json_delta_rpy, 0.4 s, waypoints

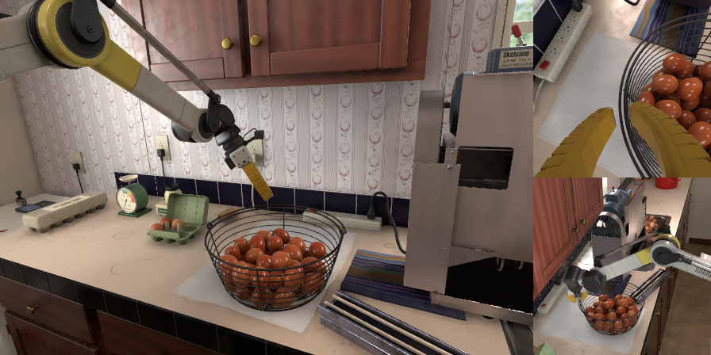R 696 460 174, 46 -20 -87, -26 -96 9, 20. Camera 393 -382 492, 32 90 -28, 94 -35 -5

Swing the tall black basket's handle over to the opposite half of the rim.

{"arm": {"position": {"x": -1.4, "y": 0.2, "z": -21.6}, "rotation": {"roll": 0.0, "pitch": 0.0, "yaw": 0.1}, "grip": 0.17}}
